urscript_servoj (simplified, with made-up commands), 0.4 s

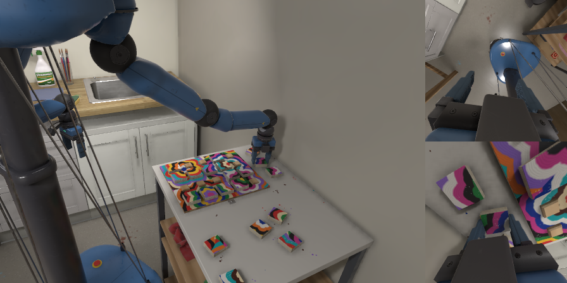R joints 24 45 36 5 -79 116, 636 -440 871, 7 6 -100, -64 77 0, 53. L joints 7 -49 143 0 -94 -7, 147 224 906, 0 0 -100, 0 -100 0, 94. Torso joints 746. Base. Camera -391 -838 1571, 73 47 -49, 56 -83 5
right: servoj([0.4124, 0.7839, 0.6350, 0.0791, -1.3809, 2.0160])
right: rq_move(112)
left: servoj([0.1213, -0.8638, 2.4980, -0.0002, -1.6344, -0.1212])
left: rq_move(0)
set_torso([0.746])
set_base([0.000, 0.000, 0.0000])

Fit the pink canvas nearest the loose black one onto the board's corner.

right: servoj([0.3982, 0.7198, 0.8716, 0.0818, -1.5631, 1.8831])
right: rq_move(138)
left: servoj([0.1238, -0.8626, 2.4975, 0.0000, -1.6355, -0.1238])
set_base([0.000, 0.000, -0.0002])
